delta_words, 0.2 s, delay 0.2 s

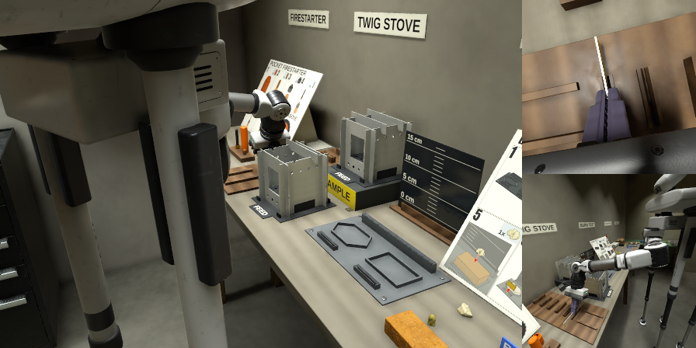R -7 485 1215, -16 91 39, 92 0 39, 1. Base. Camera 520, -2 39 92, 100 4 0

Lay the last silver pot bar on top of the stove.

R right 1 up 44 near 2 close 1
